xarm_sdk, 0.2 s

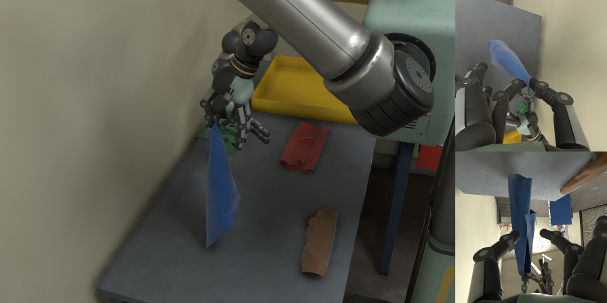R 469 -28 224, -32 81 -49, -93 -37 -1, 33, tips 0 -28 144, 23 101 130, 0 22 145, -23 101 131. L 450 101 379, 45 17 -88, 89 0 46, 0, tips 0 5 144, 23 -78 145, 0 -7 148, -23 -78 145. Base. Camera 60 932 998, 32 -73 -61, -94 -35 -7
right.set_servo_cartesian([469.3, -27.6, 223.9, -178.6, 60.6, -66.9])
right.set_gripper_position(219)
right.move_thumb(0.0, -27.9, 144.4)
right.move_index(23.0, 101.4, 130.2)
right.move_middle(0.0, 22.4, 145.1)
right.move_ring(-23.0, 100.9, 130.6)
left.set_servo_cartesian([450.0, 100.7, 378.9, 152.4, -8.9, 94.5])
left.set_gripper_position(0)
left.move_thumb(0.0, 4.8, 144.0)
left.move_index(23.0, -77.6, 145.1)
left.move_middle(0.0, -7.3, 148.2)
left.move_ring(-23.0, -77.7, 144.8)
base.move(0.0, 0.0, 0.0)

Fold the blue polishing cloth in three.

right.set_servo_cartesian([462.3, -1.7, 217.2, -178.6, 60.3, -64.0])
right.set_gripper_position(209)
right.move_thumb(0.0, -23.2, 143.6)
right.move_index(23.0, 101.7, 130.3)
right.move_middle(0.0, 18.6, 144.9)
right.move_ring(-23.0, 101.1, 130.3)
left.set_servo_cartesian([450.0, 100.9, 378.9, 152.4, -8.9, 94.5])
left.set_gripper_position(1)
left.move_thumb(0.0, -13.2, 134.1)
left.move_index(23.0, -77.7, 145.0)
left.move_middle(0.0, 25.8, 128.6)
left.move_ring(-23.0, -78.1, 144.7)
base.move(0.0, 0.2, 0.0)
